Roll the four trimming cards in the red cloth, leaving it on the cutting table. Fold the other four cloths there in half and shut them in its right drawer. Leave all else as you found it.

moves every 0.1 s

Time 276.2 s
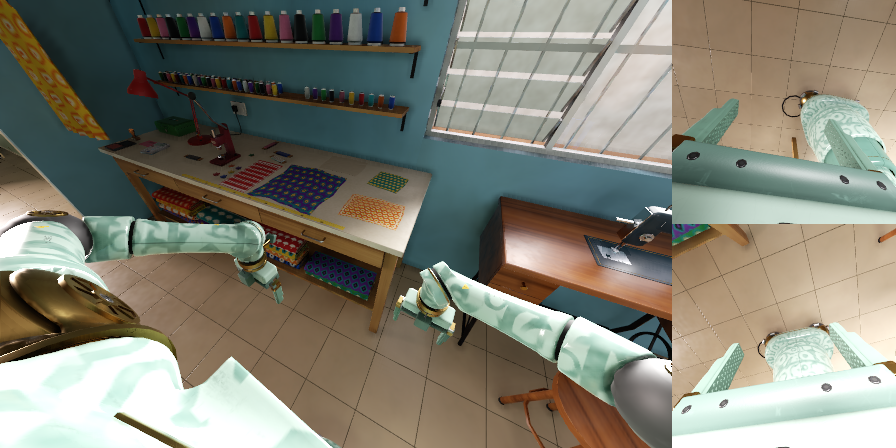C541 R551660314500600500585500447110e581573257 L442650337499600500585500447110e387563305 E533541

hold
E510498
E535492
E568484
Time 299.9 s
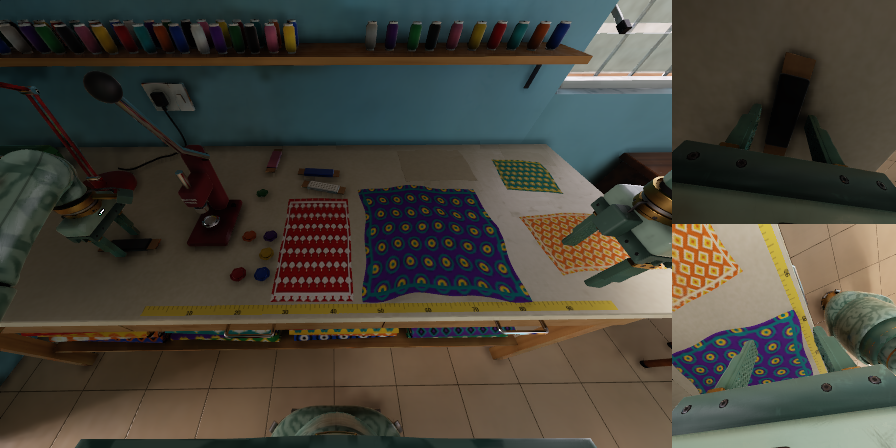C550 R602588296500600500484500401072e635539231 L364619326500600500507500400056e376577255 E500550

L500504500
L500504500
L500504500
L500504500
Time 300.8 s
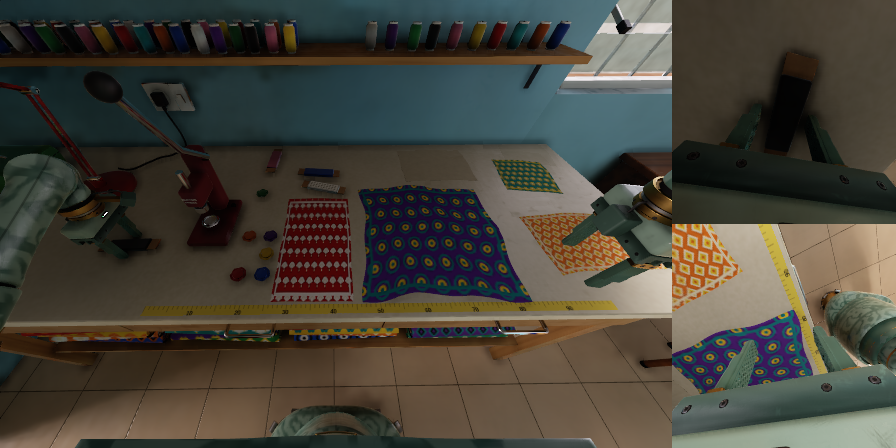C550 R602588296500600500484500401072e635539231 L364621326500600499507499400056e376578256 E500550

hold
hold
hold
L500498500
hold
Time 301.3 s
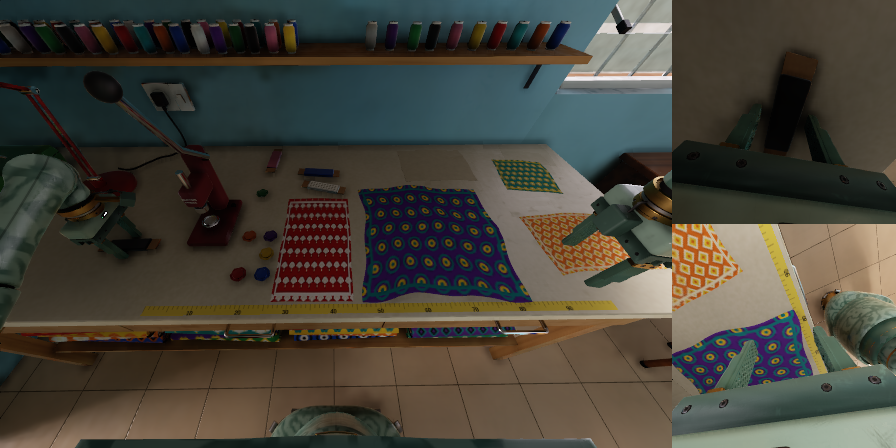C550 R602588296500600500484500401072e635539231 L364621326500600500507500400056e376578255 E500550

hold
hold
L500500499500500500495
hold
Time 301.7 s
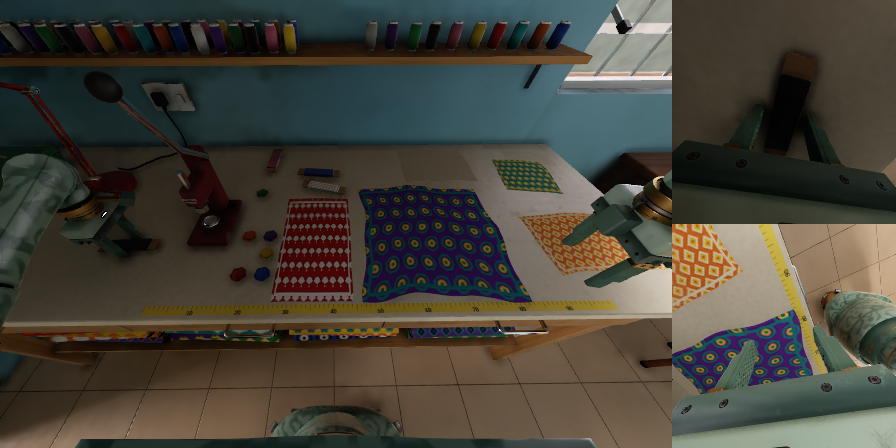C550 R602588296500600500484500401072e635539231 L364621326500600500507500400051e376578255 E500550

L500499500500500500495
L500499500
L500500500500500500495
L500500499
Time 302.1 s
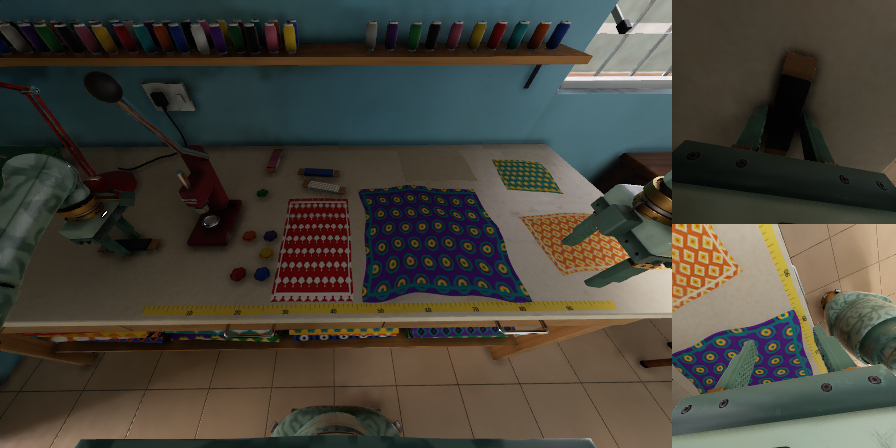C550 R602588296500600500484500401072e635539231 L364621326500600500507500400041e376578256 E500550

L500499499501500500495
hold
L500500500500500500495
L500500500
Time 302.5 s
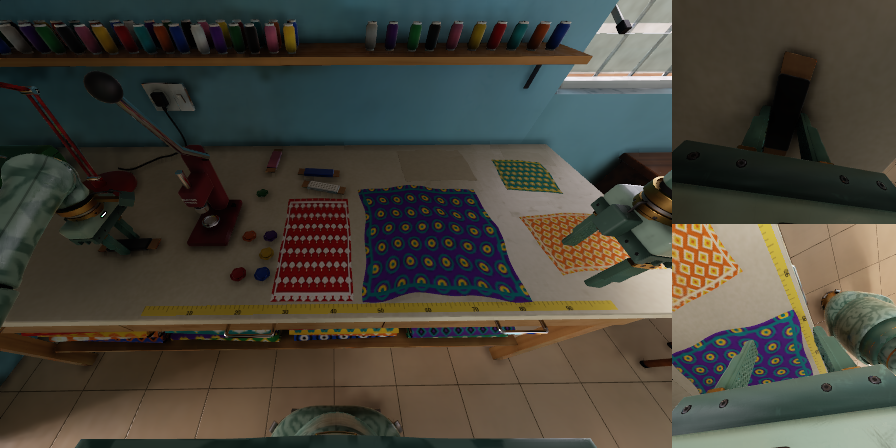C550 R602588296500600500484500401072e635539232 L364621326500600500507500400034e376578255 E500550

hold
hold
L500500500500500500495
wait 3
L502489496
L504479492
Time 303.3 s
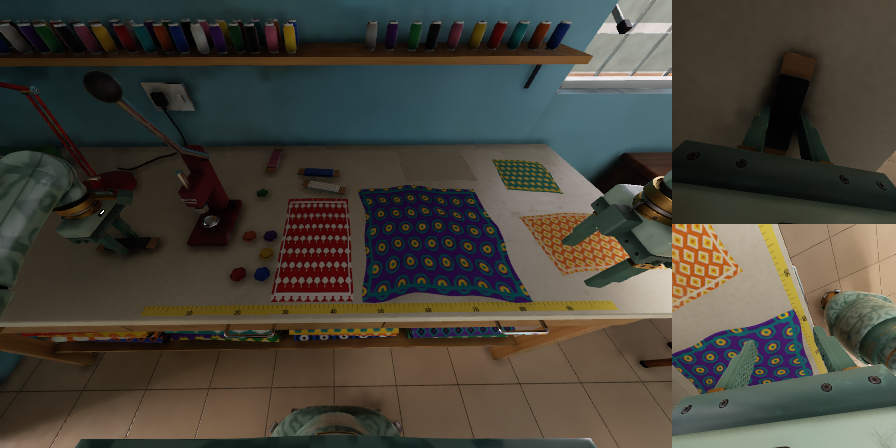C550 R602588296500600500484500401072e635539231 L365618325500600500507500400034e375577254 E500550

L505475489
L508477487
L516483482
L524489476499501500500
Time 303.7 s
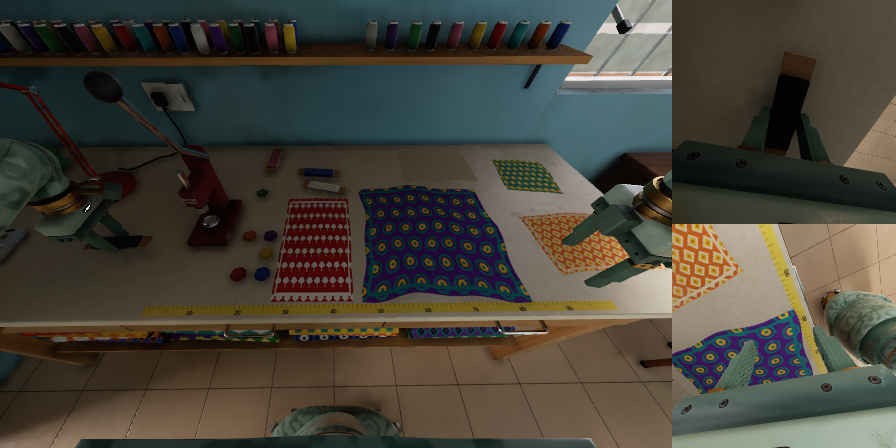C550 R602588296500600500484500401072e635539231 L369610320499600501507501400034e370571249 E500550

L529493472499502499500
L531494471499502499500e489490477
L532495470499502499500e490490479
L533495470499502499500e490487481
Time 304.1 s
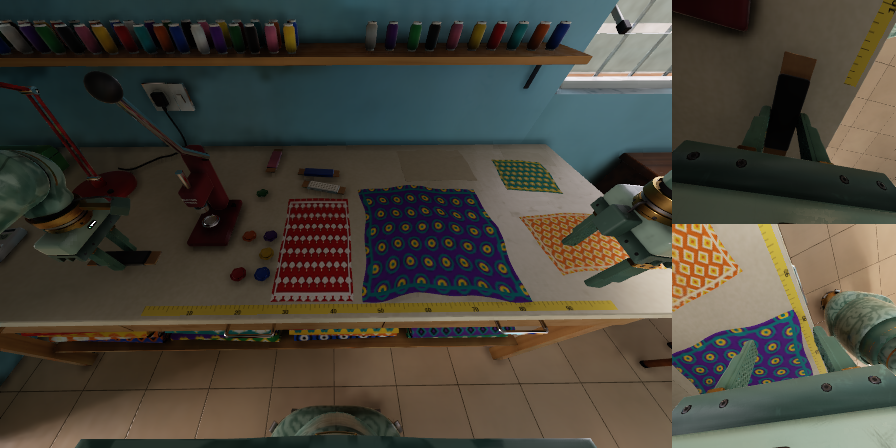C550 R602588296500600500484500401072e635538231 L384607306499600500503500400034e365567239 E500550

L533495471e492486485
L534495473499501499500
L536496477500502499500
L537497482
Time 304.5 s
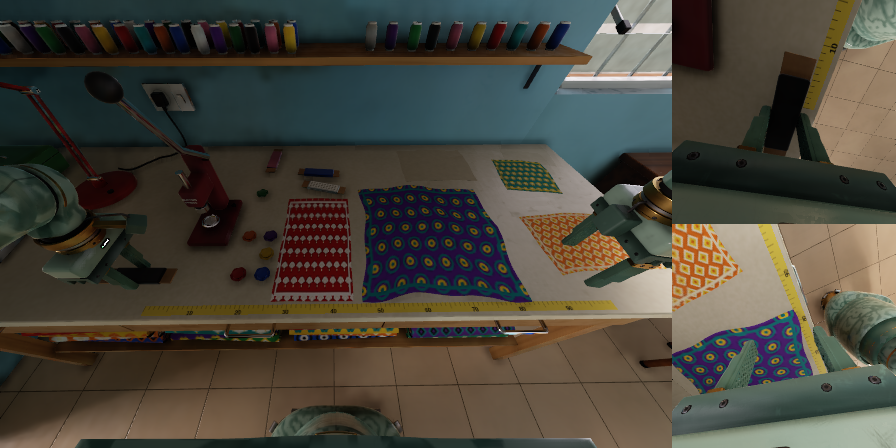C550 R602588296500600500484500401072e635539232 L399605296500600500501500400034e362562234 E500550

L539498490
L542499496
L544500498e515519530
L544500499e517518532
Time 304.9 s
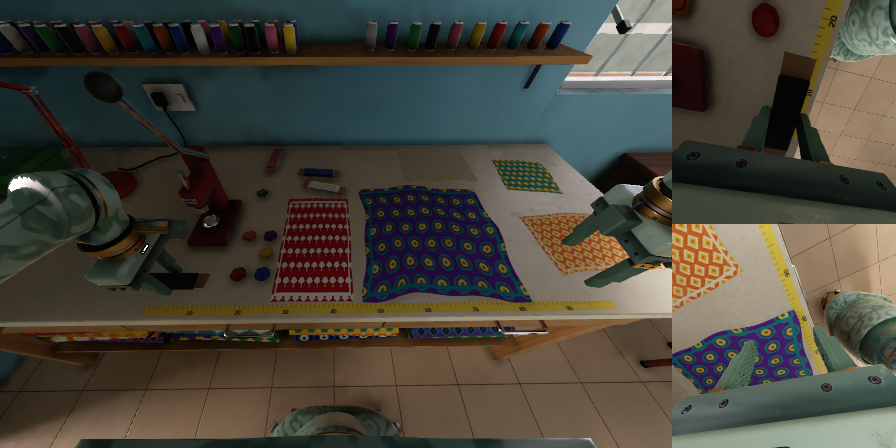C550 R602588296500600500484500401072e635539232 L415605294500600500501500400034e366566243 E500550

L543499500e519513535
L543499502e521510537
L542500505e524508537
L540501509e526506536
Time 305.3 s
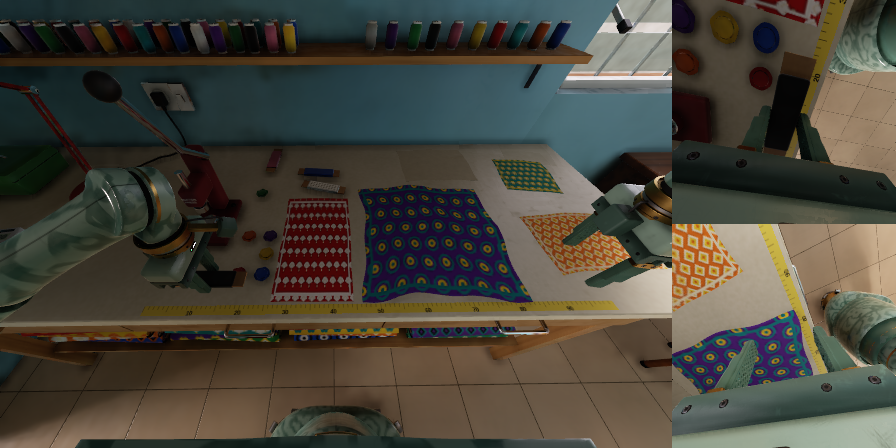C550 R602588296500600500484500401072e635539231 L436605296499600500501500400034e374571259 E500550

L538501515e527501536
L536501521
L535502525
L534502526
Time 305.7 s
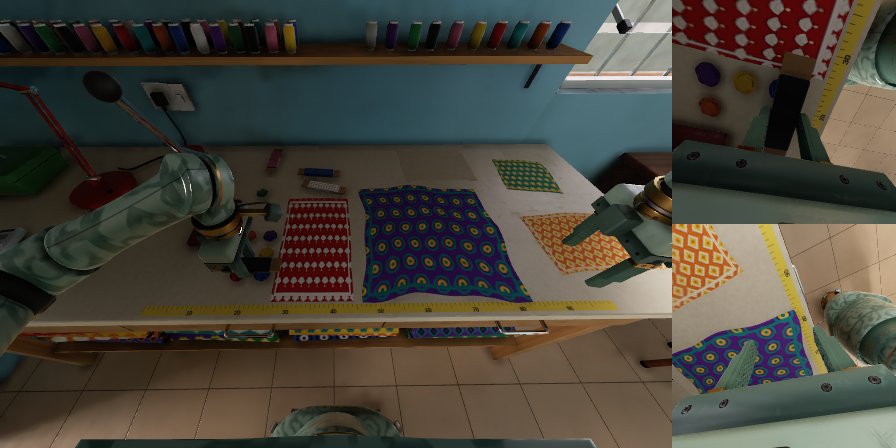C550 R602588296500600500484500401072e635539231 L451606305499600500501500400034e387572274 E500550

L534502527
L534502527
L533503527e534498521
L533502527e535498519
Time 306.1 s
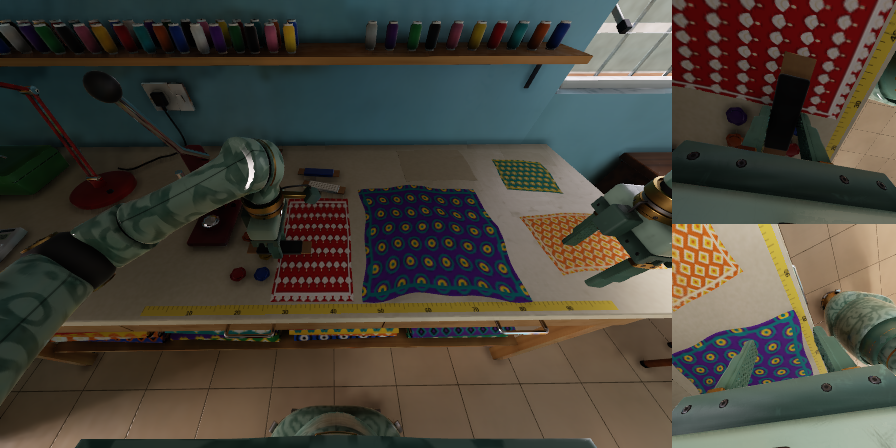C550 R602588296500600500484500401072e635539231 L466607317499600500501500400034e402572285 E500550

L533502527e538502515
L534503527e541504513
L533502527e541503511
L531502525e539502508
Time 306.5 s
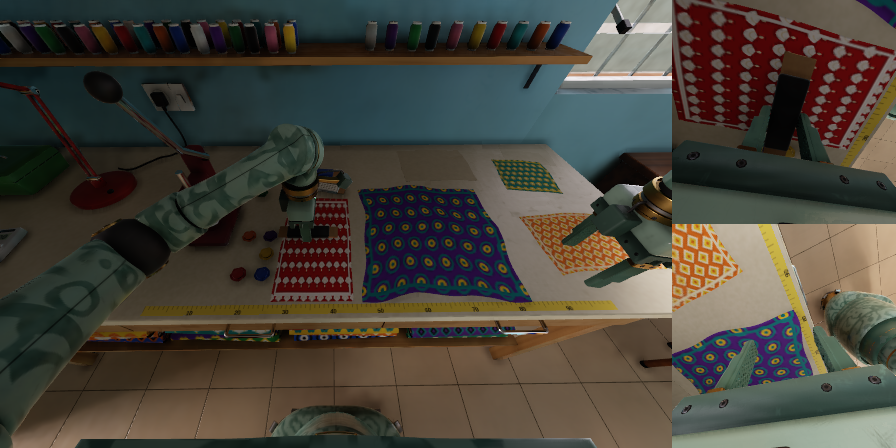C550 R602588296500600500484500401072e635539231 L481608329499600500501500400034e419572292 E500550

L519502516e525502504
hold
hold
hold
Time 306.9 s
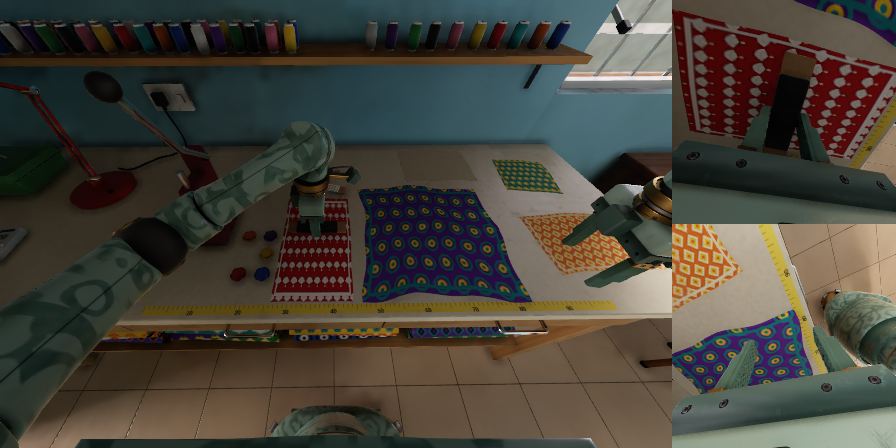C550 R602588296500600500484500401072e635539231 L484609332500600500501500400034e426572293 E500550

hold
L500499500
hold
L500498500
hold
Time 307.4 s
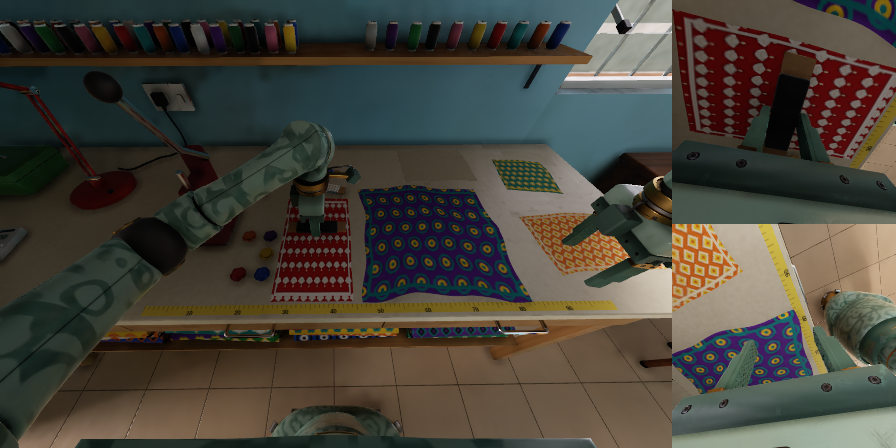C550 R602588296500600500484500401072e635539231 L484608332500600500501500400034e426572293 E500550

hold
hold
L499506500
L498513501
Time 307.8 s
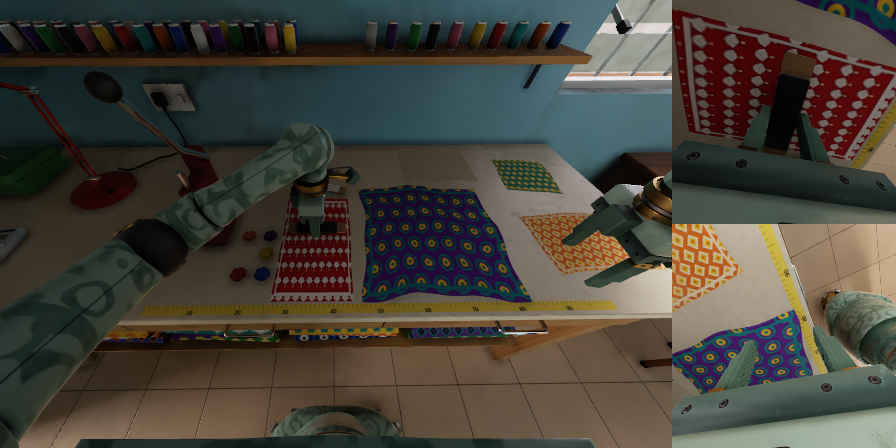C550 R602588296500600500484500401072e635539231 L484610332500600500501500400034e426573293 E500550

L498516501
L498516500
L499515500500499500500
L499514500
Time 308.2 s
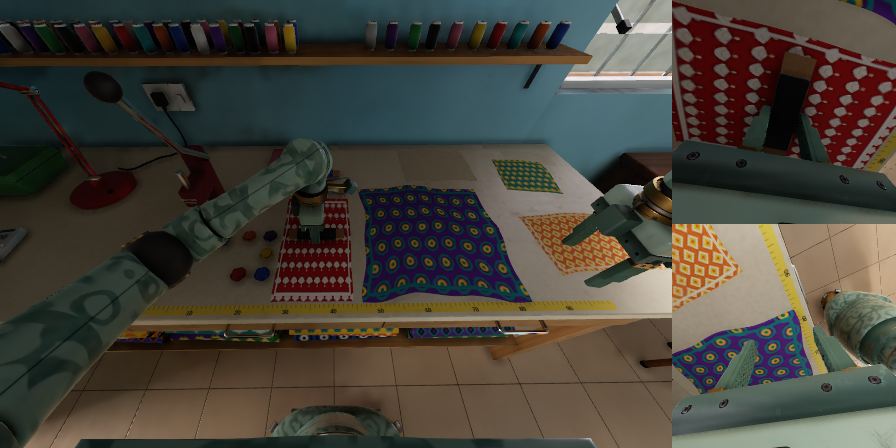C550 R602588296500600500484500401072e635539231 L483617332500600500502500400034e426578290 E500550

L499508501500500500500
L499503500
hold
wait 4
L500501499
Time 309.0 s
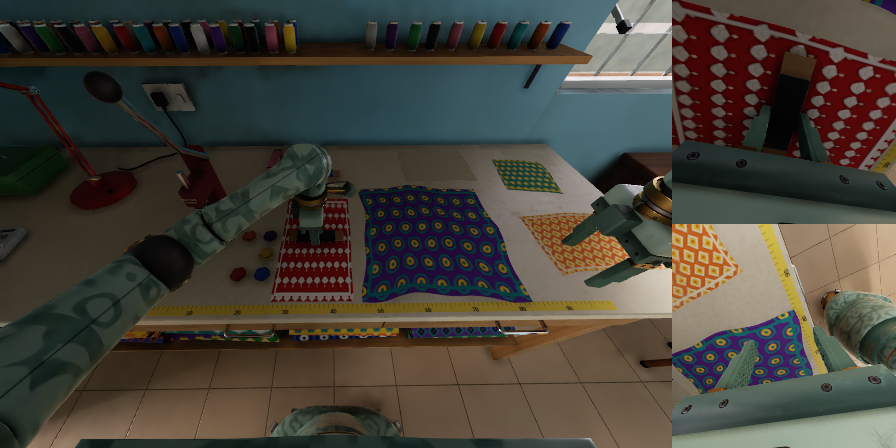C550 R602588296500600500484500401072e635539231 L483619332500600500502500400034e426579289 E500550

L500503500
L500503500
L500503500
L500503499
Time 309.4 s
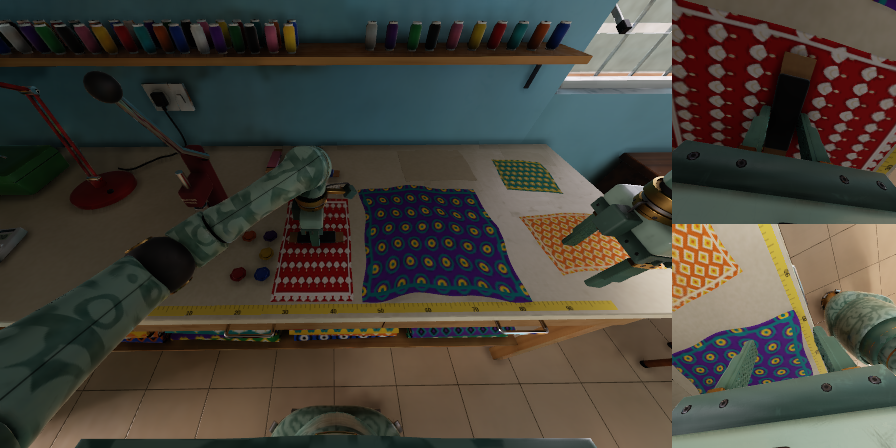C550 R602588296500600500484500401072e635539231 L483620333500600500502500400034e427580289 E500550

L500503499
L500499500
hold
hold
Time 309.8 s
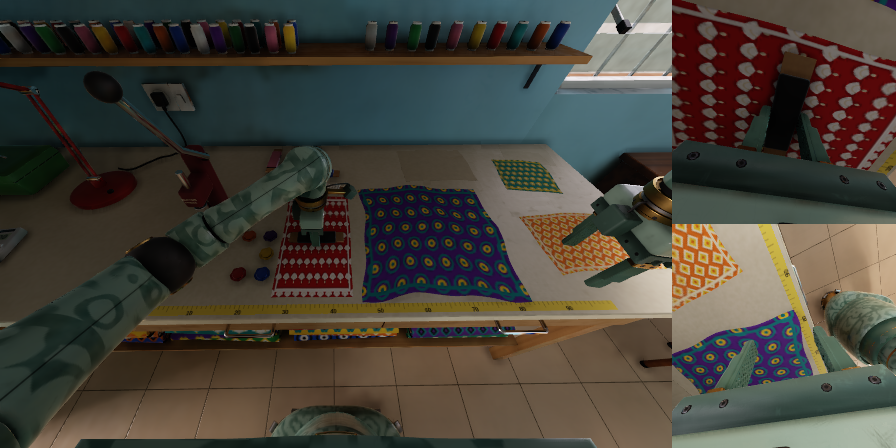C550 R602588296500600500484500401072e635539231 L483620333500600500502500400034e427580289 E500550

hold
hold
hold
hold
L500499499
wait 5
L499499499
hold
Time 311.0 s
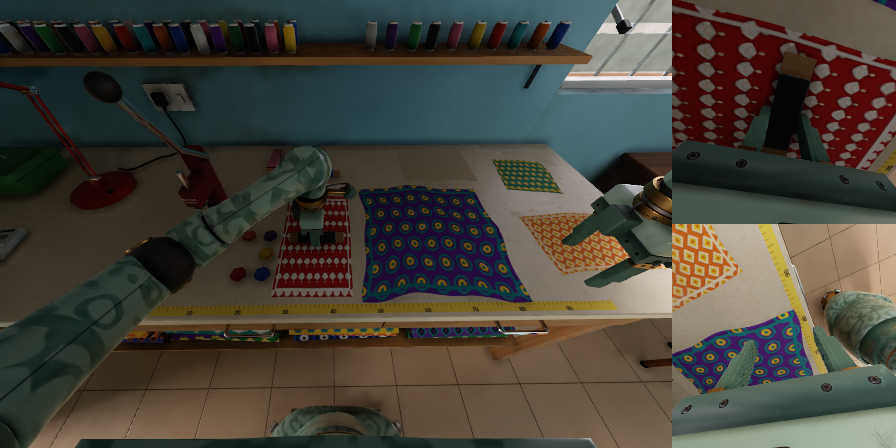C550 R602588296500600500484500401072e635539231 L483620332500600500502500400034e426580289 E500550

L500500499
hold
hold
L500499500500500500514
hold
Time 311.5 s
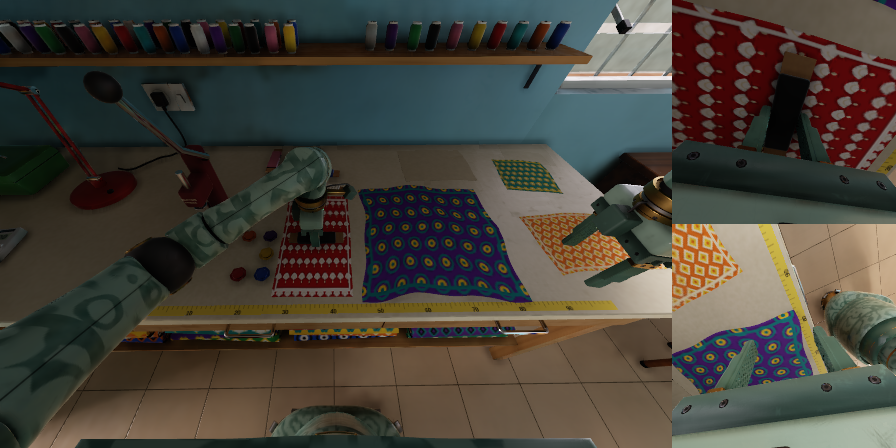C550 R602588296500600500484500401072e635539231 L483620332500600500502500400044e427580289 E500550

hold
hold
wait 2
L500495499
L500485499500500500503
